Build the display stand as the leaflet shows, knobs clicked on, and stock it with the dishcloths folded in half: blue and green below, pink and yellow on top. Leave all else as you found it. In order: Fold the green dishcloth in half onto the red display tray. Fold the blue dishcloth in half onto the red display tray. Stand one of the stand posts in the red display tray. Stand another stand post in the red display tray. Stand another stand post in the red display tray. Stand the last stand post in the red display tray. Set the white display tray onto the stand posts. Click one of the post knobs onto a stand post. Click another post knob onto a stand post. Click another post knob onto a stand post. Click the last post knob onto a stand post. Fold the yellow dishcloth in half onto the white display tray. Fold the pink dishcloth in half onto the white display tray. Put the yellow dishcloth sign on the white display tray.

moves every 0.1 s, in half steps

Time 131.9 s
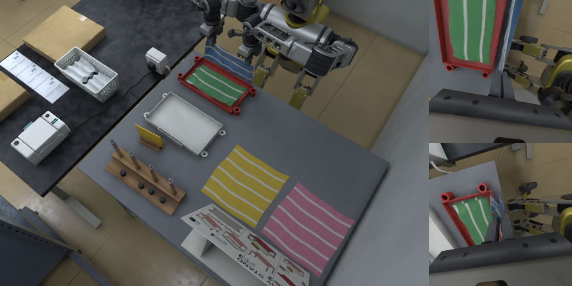C563 R498778513500600500560500580007e468751572 L536778485500600500560500580002e588715435

R494524490502500499500 L494524490
R490524487 L490524487502500499500
R487522484502500499500 L489524485504500498500
R489522483503500497500 L489522483504500498500
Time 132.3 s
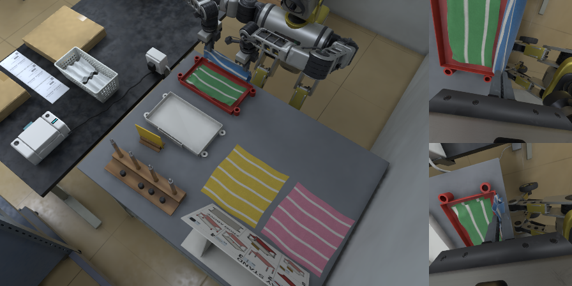C563 R496784510501600502560498580007e468752572 L534784481502600502559497580002e587718434

R489522483 L489522483
R489522485502500499500 L487522484501500497500
R489522485504500498500 L487522484503500497500
R487520484 L489520483
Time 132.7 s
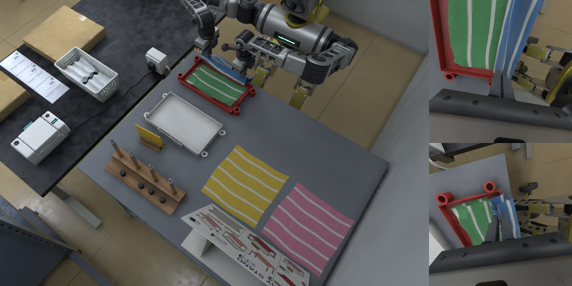C563 R493789506503600504560495580007e467752569 L531789478504600504559495580002e586722432

R487520484502500499500 L489520483502500499500
R489518483503500497500 L489518483504500498500
R488516481503500497500 L486516482505500496500
R485514480505500496500 L485514480505500496500
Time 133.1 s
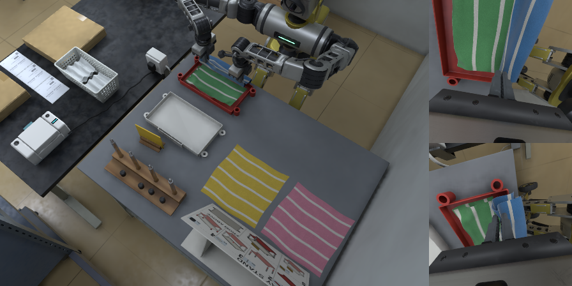C563 R490792502505600507559491580007e466753566 L528792474506600507559491580002e585726430

R485512480505500496500 L486512482505500496500e497512497
R485510480506500498500e493494479 L485510480505500496500e497510497
R485508480506500498500 L485508480505500496500
R485508480505500496500 L485510480507500497500
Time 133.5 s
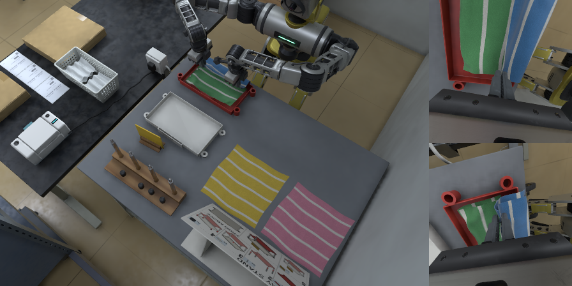C563 R487795497508599511559486580007e464752561 L525795469509599511559486579002e583730429

R485510480505500496500 L485510480507500497500
R485510480505500496500 L487510479505500496500
R485508480505500496500 L485510480505500496500
R486508482507500495500 L486508482507500495500
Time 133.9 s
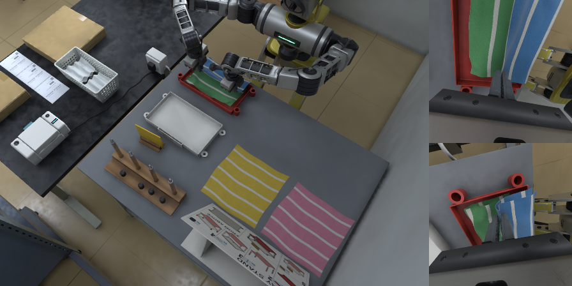C563 R484797493512598515559480579007e463753555 L522797465512598516558480579002e582734429

R486510482507500495500 L486508482507500495500
R488510481507500495500 L486508482507500495500
R488508481507500495500 L488508481507500495500
R486508482507500495500 L486508482507500495500
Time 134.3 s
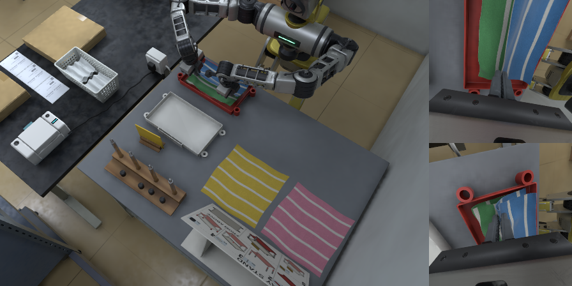C563 R481799489516596521558474577007e462753549 L519798461516596521558473577002e580738429

R486508482507500497500 L486508482507500495500
R486508482507500497500 L488510481507500495500
R489508483507500495500 L489510483507500495500
R490508487505498496500 L490508487507500495500
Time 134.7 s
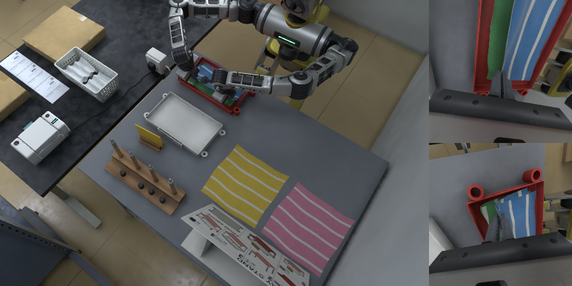C563 R478801485519594526556467576007e461754543 L516801457520594526556467576002e577743431

R491508489505500496500 L491508489505500496500
R492508490505500496500 L492508490503500497500
R494508492 L494508492503500497500
R496506495502500499500 L496506495504500498500
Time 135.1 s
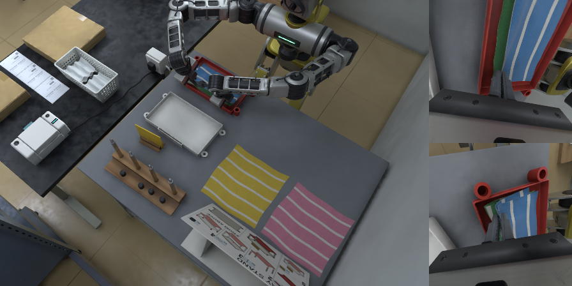C563 R476802483522593529555464575007e462755539 L515802455522593529555463575002e574746433

R497504497502500499500 L497504497
hold
hold
hold
R500500500500500500515 L500500500501500497520
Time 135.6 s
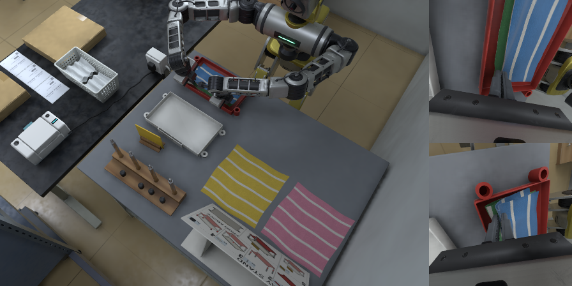C563 R476803483522593530555463575007e462755539 L514803454522593530556463574002e574747433

hold
L501500502500500500500
hold
hold
hold
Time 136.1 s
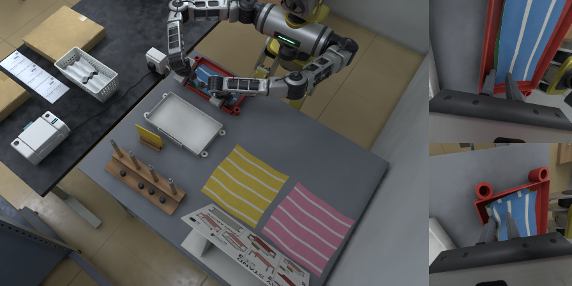C563 R476803483522593530555463575022e462755539 L514803455523593530555462574022e574747434

R499496498 L499496498
R498492496 L498492496
R498486494e500486496 L496486495e499486507
R496480495e501478493 L495480493
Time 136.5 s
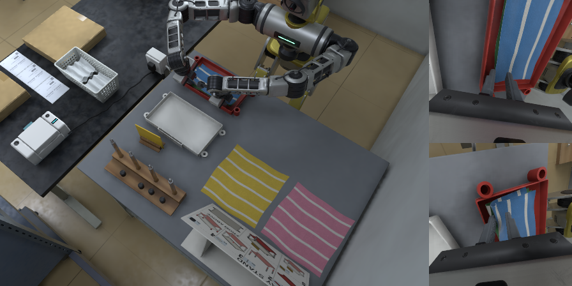C563 R476800482522593530555463575022e462754538 L514800454523593530555462574022e573745434

R494472492e501478493 L494474490
R492470490e502472490 L494470490
R493472488e504470488 L493470488
R492474486500500500504e504476488 L496474484499498503504
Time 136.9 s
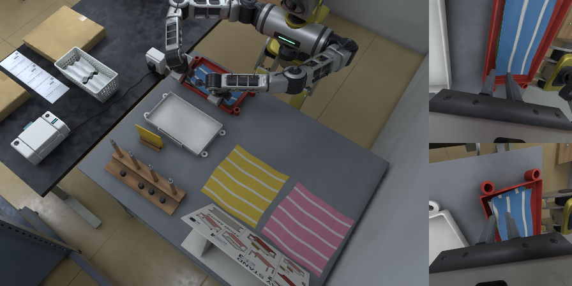C563 R474795480522593530555463575022e462748536 L512795452523593530555462574022e572743437

R491476482494494502500e503480492 L500478478493494505500
R493478477488488507506 L501480471486488508505
R490484472482484509500 L503482464482482509500
R489486468479482511505 L505486459480480510505
